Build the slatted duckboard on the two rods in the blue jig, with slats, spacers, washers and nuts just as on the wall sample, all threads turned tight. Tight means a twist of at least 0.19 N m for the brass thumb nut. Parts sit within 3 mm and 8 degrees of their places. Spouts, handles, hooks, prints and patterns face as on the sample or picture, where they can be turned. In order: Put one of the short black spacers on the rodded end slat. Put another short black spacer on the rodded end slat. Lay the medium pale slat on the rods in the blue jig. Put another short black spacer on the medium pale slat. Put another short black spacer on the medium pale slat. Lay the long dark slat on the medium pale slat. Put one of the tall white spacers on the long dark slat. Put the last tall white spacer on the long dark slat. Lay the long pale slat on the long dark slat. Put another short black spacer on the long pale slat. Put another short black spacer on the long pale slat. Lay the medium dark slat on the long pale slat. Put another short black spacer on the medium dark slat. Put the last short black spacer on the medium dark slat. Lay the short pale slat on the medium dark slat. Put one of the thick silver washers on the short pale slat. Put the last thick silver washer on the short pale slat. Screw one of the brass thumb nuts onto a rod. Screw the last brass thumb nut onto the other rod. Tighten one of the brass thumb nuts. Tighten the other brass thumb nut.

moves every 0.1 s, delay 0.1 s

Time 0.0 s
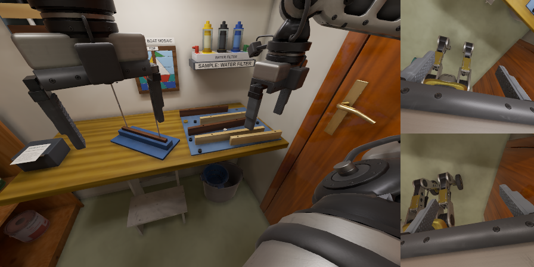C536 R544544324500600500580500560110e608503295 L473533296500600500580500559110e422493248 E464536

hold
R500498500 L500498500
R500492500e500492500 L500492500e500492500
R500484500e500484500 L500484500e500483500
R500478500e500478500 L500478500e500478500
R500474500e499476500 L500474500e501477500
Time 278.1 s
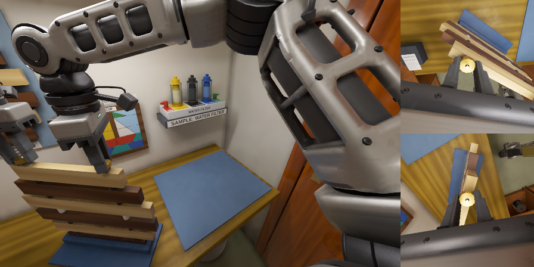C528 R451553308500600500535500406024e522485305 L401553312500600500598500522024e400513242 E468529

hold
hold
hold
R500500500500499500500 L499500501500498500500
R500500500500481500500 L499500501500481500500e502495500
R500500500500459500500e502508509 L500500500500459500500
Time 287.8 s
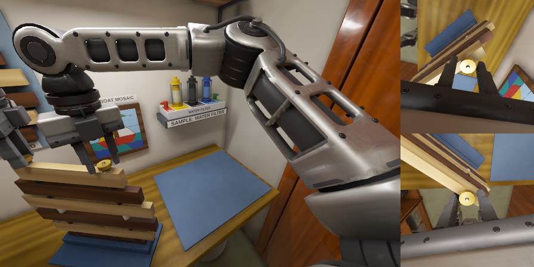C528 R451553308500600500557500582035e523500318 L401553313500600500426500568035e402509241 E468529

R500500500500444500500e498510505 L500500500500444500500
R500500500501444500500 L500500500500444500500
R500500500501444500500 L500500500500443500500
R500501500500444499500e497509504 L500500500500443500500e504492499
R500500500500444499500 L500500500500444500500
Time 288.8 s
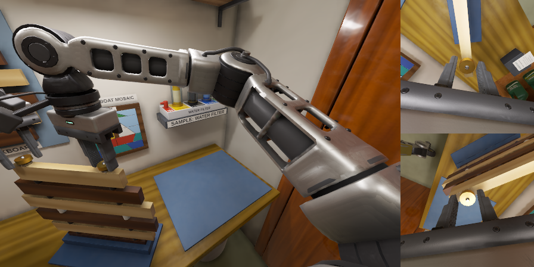C528 R451553308500600500400500509035e521511322 L401553313500600500478500403035e404503241 E468529

R499500499500443500500 L500500500500443500500
R500500500500443500500 L500499500500444500500
R500500500500444500500e499506502 L500500500500444500500e507491500
R500500500500444500500 L500500500499444500500
R500500500500444500500 L500499500500444500500
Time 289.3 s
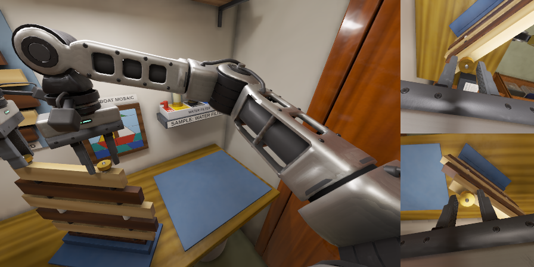C528 R451553308500600500442500418035e520515323 L401553313500600500573500432035e407499241 E468529

R500500500500452500500e499505501 L500500500500452500500
R500500500500474500500 L500500500500474500500
R500500500500492500500 L500500500500492500500
L500500500
R500500501500500500465 L500501500500500500465
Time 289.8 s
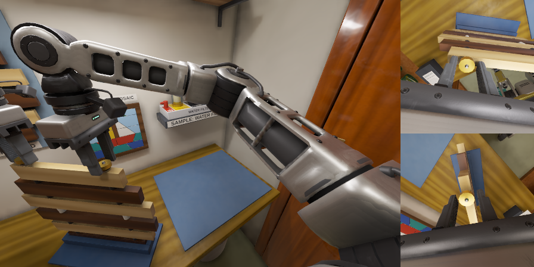C528 R451553308500600500494500400035e519516323 L401553313500600500598500480035e408498241 E468529

hold
hold
hold
R500500500500509500500 L501500499500509500500
R500500500500530500500 L501500499500530500500
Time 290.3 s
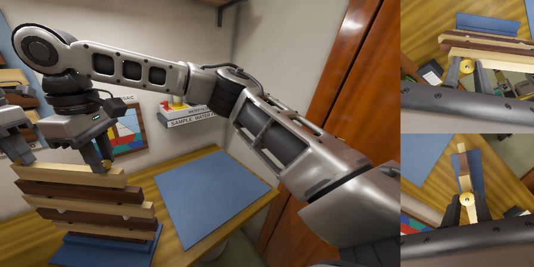C528 R451553308500600500492500400024e519516323 L401553313500600500598500479024e408498241 E468529

R500500500500548500500e502493499 L501500499499549500500
R500500500500556500500 L501500500499556500500
R500500500500557500500 L501500500500557500500
R500500500500556500500e502492498 L501500499500557500500
R500500500500556500500 L501500499500557500500
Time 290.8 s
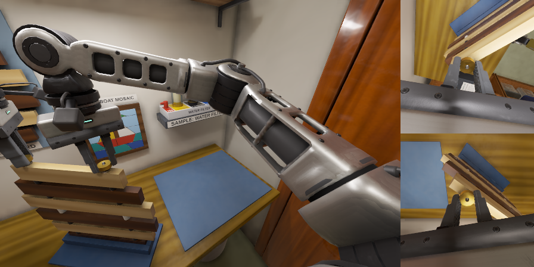C528 R451553308500600500417500445024e520513322 L401553313500600500544500410024e405501241 E468529

R500500500500556500500 L501500500500557500500
R500500500500556500500e502491497 L501500500500557500500
R500500500500557500500 L501500500500557500500
R500500500500557500500 L501500500500557500500
R500500500500556500500e501491496 L501500500500557500500e498503501
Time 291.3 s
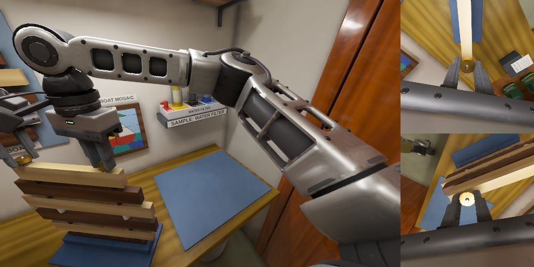C528 R451553308500600500410500545024e522509321 L401553313500600500444500417024e403505241 E468529

R500500500500556500500 L501500500500557500500
R500500500500556500500e501489495 L501500499500557500500
R500500500500556500500 L501500500500556500500
R500500500500557500500 L501500500500556500500
R500500500500557500500e501489495 L501500500500557500500
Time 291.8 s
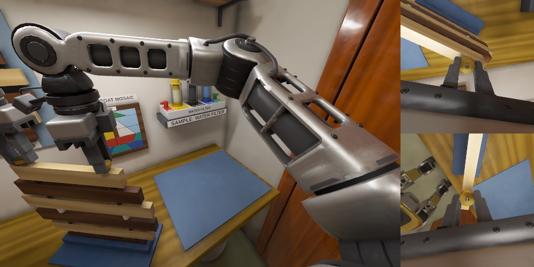C528 R451553308500600500493500600024e522503319 L401553313500600500400500506024e402508241 E468529

R500500500500556500500 L501500500500557500500
R500500500500556500500e501488493 L501500500500557500500
R500500500499556500500 L501500500500557500500
R500500500500556500500e501488492 L501500500500557500500
R500500500500556500500 L501500500500557500500
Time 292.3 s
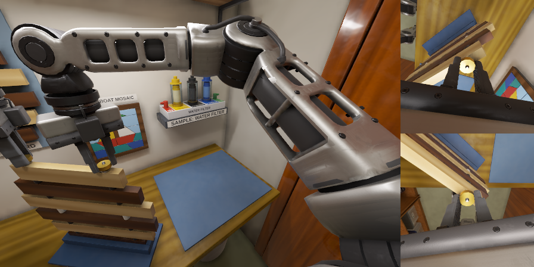C528 R451553308500600500583500556024e523497316 L401553313500600500455500590024e401510242 E468529

R500500500500556500500e501487491 L501500500500557500500
R500500500500557500500 L501500500500557500500
R500500500500557500500 L501500500500557500500e500501500
R500500500500556500500e500487489 L501500500500557500500
R500500500500556500500 L501500500500556500500
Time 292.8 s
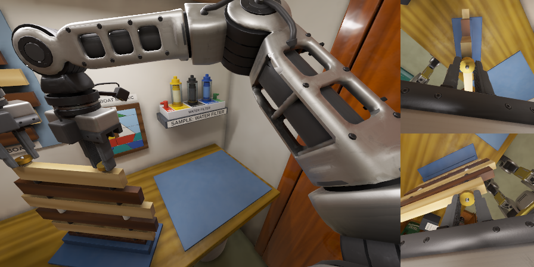C528 R451553308500600500590500456024e523490311 L401553313500600500555500583024e401512242 E468529

R500500500500556500500e498486487 L501500500500556500500
R500500500500548500500 L501500500500548500500
R500499500500526500500 L501500500500527500500
R500499500500508500500 L501500500500509500500
hold
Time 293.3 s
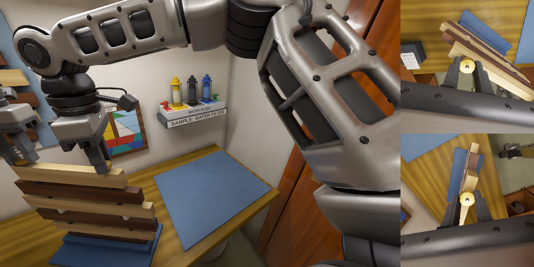C528 R451554308500600500536500407024e523486306 L401554313500600500597500523024e400513242 E468529

hold
hold
R500499500500500500510 L501500500500500500510
hold
hold
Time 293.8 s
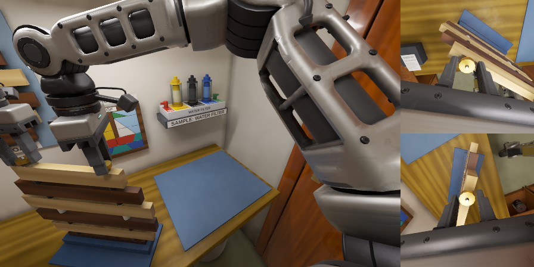C528 R451553308500600500535500406034e522486306 L401554313500600500597500522034e400513242 E468529

hold
R500501500500494500500 L499500500500494500500
R500501500500474500500 L500500499500474500500
R501500500500455500500e501510510 L500500500500455500500
R501500500500446500500 L500500500500446500500
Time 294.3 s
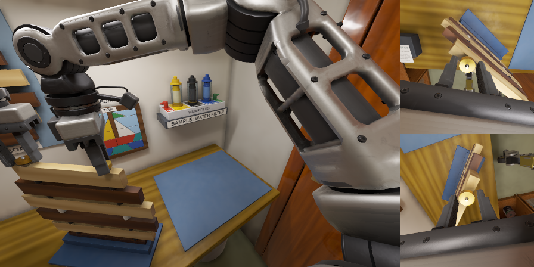C528 R451553308500600500566500424034e523489309 L401554313500600500584500555034e400513242 E468529

R500500500500445500500 L500500500500444500500
R500501500500444499500e500512510 L500500500500443500500
R500500501501444500500 L500500500500443500500
R500500500500444500500 L500500500500444500500e502494499
R500500500500445500500 L500500500500444500500
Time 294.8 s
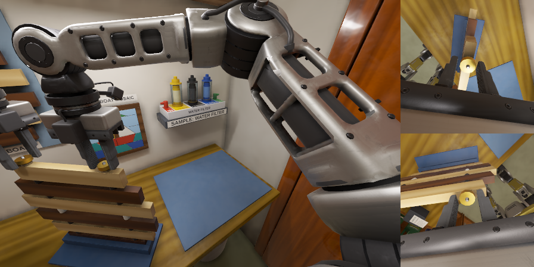C528 R451553308500600500598500518034e523496315 L401554313500600500495500600034e401511242 E468529

R500500500500445500500e499510506 L500499500500444500500
R500500500500444500500 L500500500500443500500
R500500500500444500500 L500500500500443500500
R500500500500444500500e498510506 L500500500500444500500
R500501500500444500500 L500500500500444500500
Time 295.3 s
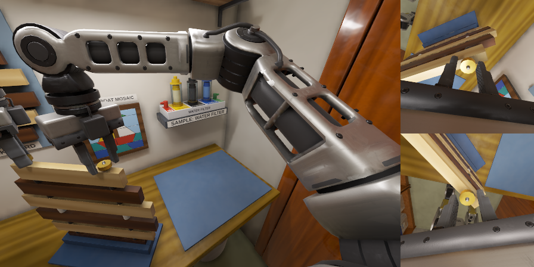C528 R451553308500600500535501594034e523502318 L401553313500600500411500545034e402509241 E468529

R500500500501444500500 L500500500500444500500
R500500500501444500500e498509503 L500500500500444500500e503493499
R500500500500444500500 L500500500500444500500
R500500500500445500500e498508503 L500499500500443501500
R500500500500445500500 L500500501500443501500
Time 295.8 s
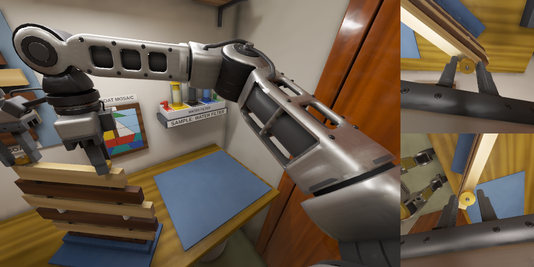C528 R451553308500600500437500578034e522507321 L401553313500600500416500446034e403506241 E468529

R500501500500444500500 L500500500500444500500
R500501500500444500500e498507502 L500500500500444500500
R500500500501444500500 L500500500500444500500
R500499499501444500500 L500500500500444500500e505492500
R500500499500444500500 L500500500500444500500
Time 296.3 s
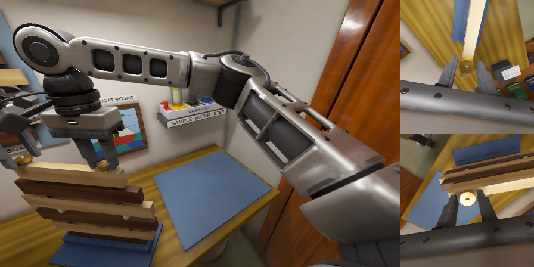C528 R451553308500600500401500486034e521511322 L401553313500600500505500400034e405502241 E468529

R500501500500444500500 L500500500500443500500
R500500501500444500500e498505501 L500500500500443500500
R500500500500444500500 L500500500500444500500
R500500500500445500500 L500499500500444500500
R500501500500450500500e498505501 L500500500500449500500
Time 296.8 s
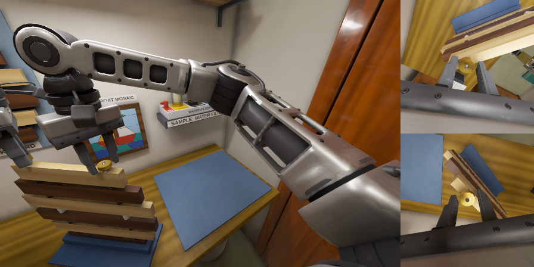C528 R451553308500600500462500408034e520516323 L401553313500600500589500454034e407499241 E468529

R500500500500469500500 L500500500500469500500
hold
hold
R500500500500500500465 L500500500500500500466
hold
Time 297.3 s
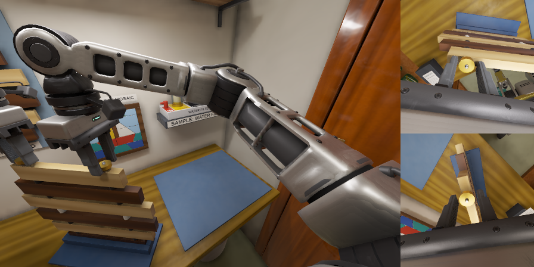C528 R451553308500600500489500401026e519516323 L401553313500600500598500480027e408498241 E468529

hold
R500500500
R500500500500506500500 L501500500500506499500
R500500500500526500500 L501500500500526499500
R500500500500545500500 L501500500500546500500
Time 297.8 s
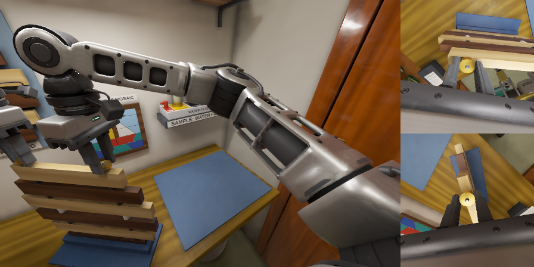C528 R451553308500600500473500404026e519516323 L401553313500600500594500465026e407499241 E468529

R500500500500554500500e502492498 L501500500500554500500
R500500500500555500500 L501500500500556499500
R500500500500556500500 L501500500500557499500e497504500
R500500500500556500500 L501500499500557500500
R500500500500556500500e502492498 L501500499500556500500
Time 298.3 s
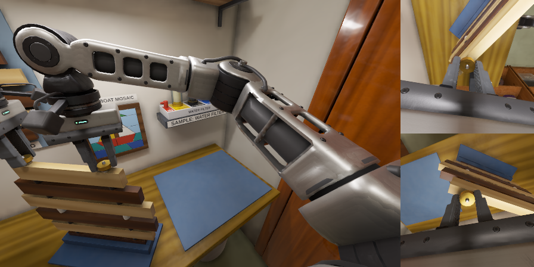C528 R451553308500600500404500473026e521512322 L401553313500600500518500402026e405502240 E468529

R500500500500556500500 L501500499500556500500
R500500501500556500500e502491497 L501500500500556500500
R500500501500555500500 L501500500499557500500
R501500500500555500500 L501500499499557500500
R501500500500556500500e501490496 L501500499500556500500
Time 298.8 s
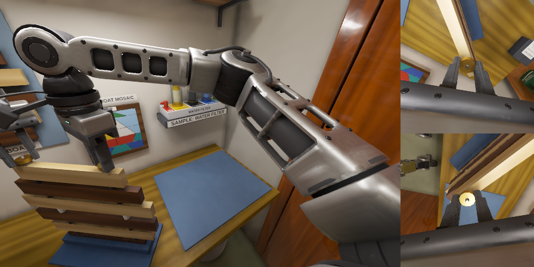C528 R451553308500600500427500568026e522508321 L401553313500600500424500435026e403505241 E468529

R501500500500556500500 L501500499500556500500
R501500500500556500500 L501500499500557500500
R501500500500556499500e501489495 L501500500499557500500
R501500500500556500500 L501500500499556500500
R501500500500556500500e501488494 L501500499500556500500
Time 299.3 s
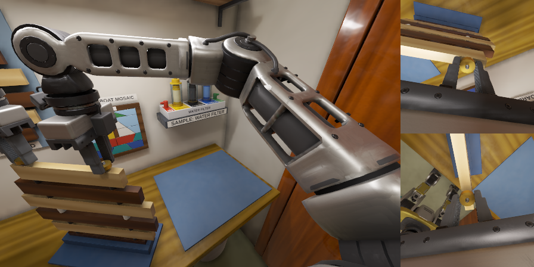C528 R451553308500600500522500598026e523503319 L401554313500600500406500533026e402509241 E468529

R501500500499556500500 L501500499500556500500
R500500500500556500500e501489493 L501500500500556500500e499502500
R500500501500556500500 L501500500500557500500
R500500500500556500500e501488492 L501500500500557500500
R500500501500551500500 L501500500500556500500
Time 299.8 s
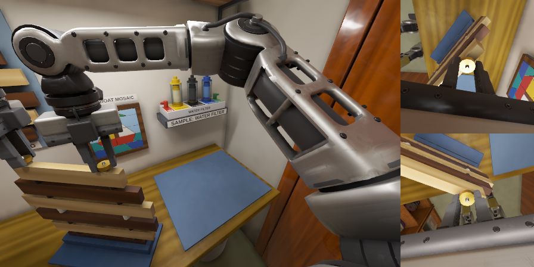C528 R451553308500600500595500532024e523497315 L401553313500600500482500598026e401510242 E468529

R500500500500531500500 L501500500500556500500
R500500500500512500500 L501500499500556499500
L501500499500557500500
L501500499500557500500
L501500500499557500500e501501502
